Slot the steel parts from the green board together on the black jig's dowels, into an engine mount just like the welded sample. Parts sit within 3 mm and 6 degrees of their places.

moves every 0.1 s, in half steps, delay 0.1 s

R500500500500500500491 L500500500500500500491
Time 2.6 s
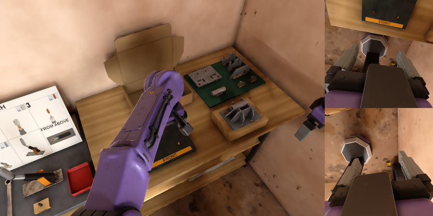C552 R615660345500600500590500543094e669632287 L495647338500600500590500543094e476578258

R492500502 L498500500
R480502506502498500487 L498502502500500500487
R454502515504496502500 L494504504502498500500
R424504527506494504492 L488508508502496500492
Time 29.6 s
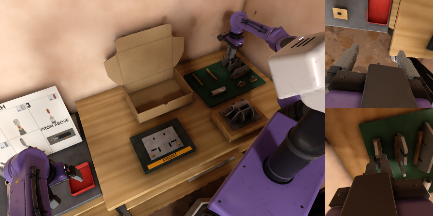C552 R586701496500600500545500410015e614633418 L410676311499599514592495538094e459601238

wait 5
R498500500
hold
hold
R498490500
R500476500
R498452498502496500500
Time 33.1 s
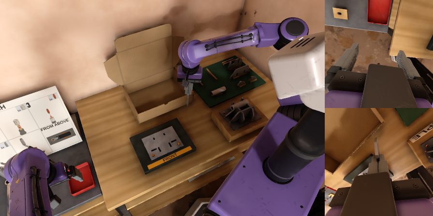C552 R517677407500600501600500492005e602612413 L410676311499599514592495538094e459601238

R408500377498464500500
R408500377498464502500e388482471
R408500377498464502500e386490465
R410504377498464502500e387498461
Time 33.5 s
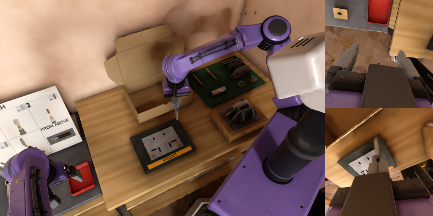C552 R505677391501600501600499509005e585607410 L410676310499599514592495538094e459601238

R410512379498464500500e385506455
R414532383498464500500e387518453
R421552395498464502500e395532457
R443572421498470502500e418542471
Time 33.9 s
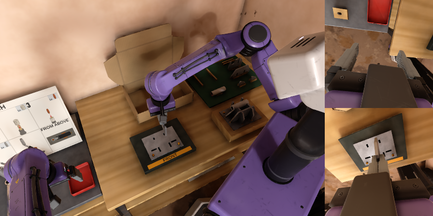C552 R491679372501600500596499528005e567607403 L410676310499599514592495538094e459600238

R465578452498476502500e444546485
R484570478e468540498
R496554490
R500532496
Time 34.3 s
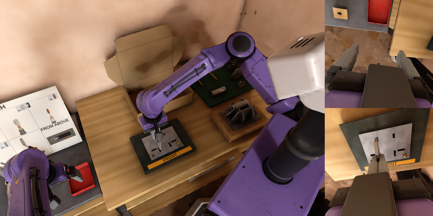C552 R483691362500600500591500542005e556614399 L410676310500599514592495538094e459601238

hold
hold
hold
hold
hold
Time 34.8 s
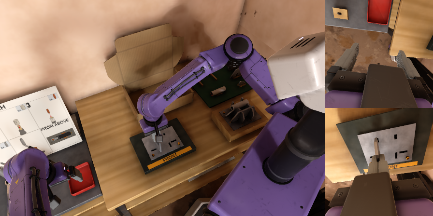C552 R483694362500600499590500543005e555616399 L410676310499599514592495538094e459601238

hold
hold
R502498500
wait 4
R500502500
R500504502
R502506502500498500500
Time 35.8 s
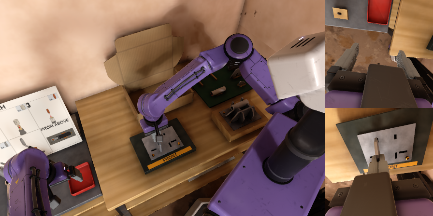C552 R483694362500600499590500543005e555616399 L410676310500599514592495538094e459601238

R502506502
R502506502
R500508502
R500508500
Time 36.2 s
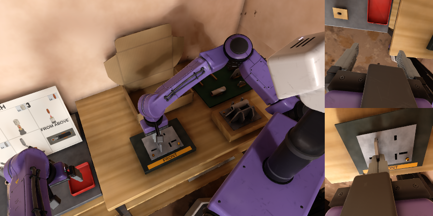C552 R483695362500600499590500543005e555616400 L410676310500599514592495538094e459601238

R500508500
R500508500
R500508500
hold
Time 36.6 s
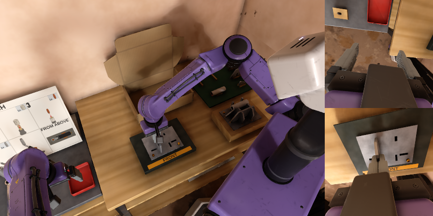C552 R483697362500600499590500543005e555617400 L410676310499599514592495538094e459601238

hold
hold
R502502500500500500513
hold
hold
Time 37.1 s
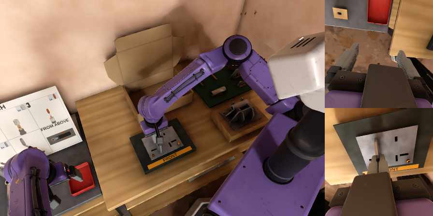C552 R483697362500600500590500543018e554617400 L410676310499599514592495538094e459601238

hold
R500500500
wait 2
R500488500
R500472500
R504446502500498500500e514478500
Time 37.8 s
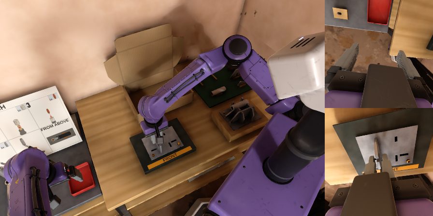C552 R483697362500600500590500543018e555617400 L410676310500599514592495538094e459601238

R510428510500492500500e526474506
R534426536500482500500e554476527
R559436567500472500503e579484545
R583458593500464500500e605498561
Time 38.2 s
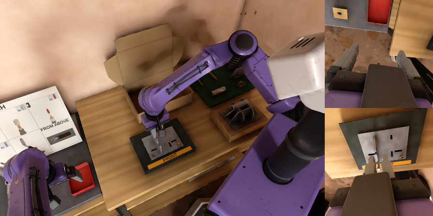C552 R486687365500600500588500548019e558613401 L410676310500599514592495538094e459601238

R597476607500460500503e617514566
R603492613502458500500e623526562
R603500613502458498503e625534554
R603504613502458498500e625538544
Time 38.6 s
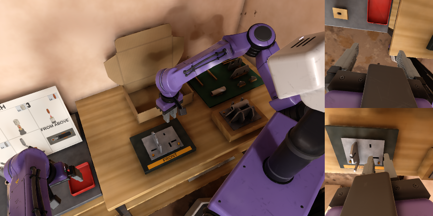C552 R500682381499600500576501565027e575614410 L410676311500599514592495538094e459601238

R603506613500458498500e624542534
R603506613500458498500e626546526
R605506613500458498500e624548516
R605506613502458498500e618550506
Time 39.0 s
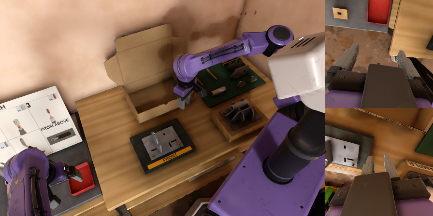C552 R516683399499600499559501581027e596620417 L410676310500599514592495538094e459601238

R605506613502458498500e614550497
R603506611502460498500
R603504611500460498500
R603506613500458498500
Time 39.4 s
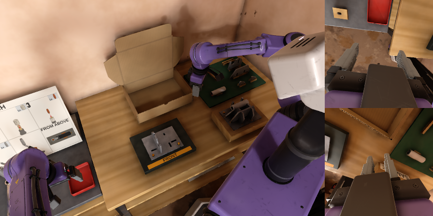C552 R531684416499600500540501592027e614628417 L410676310500599514592495538094e459601238

R605506613502458498500
R605506615502458498500
R605506613502458498500
R605504613500458498500
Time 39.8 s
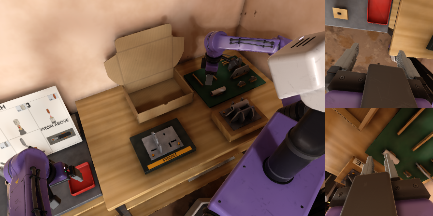C552 R547684434499600500518500598027e628634414 L410676310500599514592495538094e459600238

R603506613500458498500
R603504613502460500500
R603506613502460500500
R605504613502460500500
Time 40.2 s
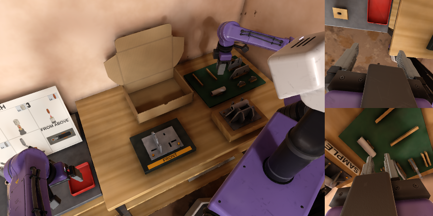C552 R561685449500600499498501600027e635638410 L410676310500599514592495538094e459600238

R605506615502458498500
R605506615502458498500
R603510613502458498500
R597516605502460498500
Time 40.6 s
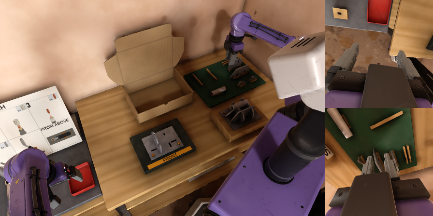C552 R579686469499600499474501596027e637640409 L410676310499599514592495538094e459600238

R587524593502464498500
R561532567502474500500
R536536538
R514528516
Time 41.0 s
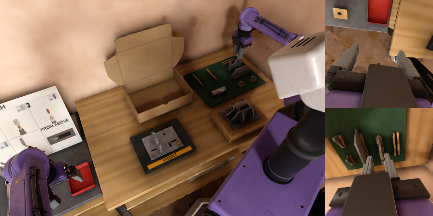C552 R591689483499600499457501590027e634639411 L410676311499599514592495538094e459600238

hold
hold
hold
hold
R500514500500500498500
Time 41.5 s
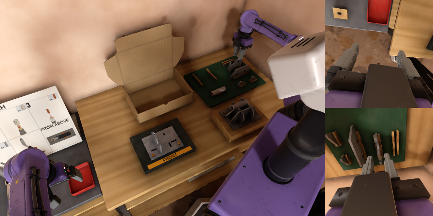C552 R592692484499600500455500589027e634639411 L410676310499599514592495538094e459600238

R500528500500500498494
R500542500
R500546500502500500494e502514502
R500540500e502512500
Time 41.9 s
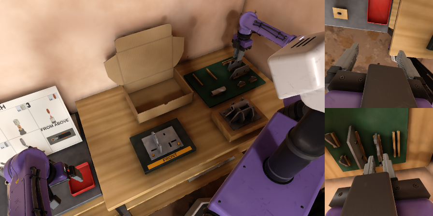C552 R592695484500600500455500590021e634639411 L410676310499599514592495538094e459600238

R500528500e504510500
R500514500500500500500e502506500
R500506500
hold
